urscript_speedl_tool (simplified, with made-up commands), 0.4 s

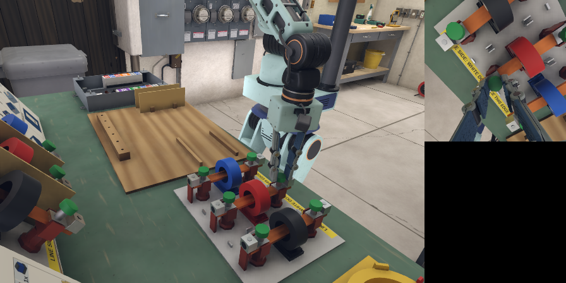R 186 387 567, 0 100 0, -98 0 -20, 25. Base. Camera 491, 3 48 87, 100 -5 0

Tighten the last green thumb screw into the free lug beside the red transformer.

speedl(in_tool([0.000, 0.000, 0.000, 0.00, 0.00, 1.79]), a=5)
rq_move(254)
set_base([0.000, 0.000, 0.000])
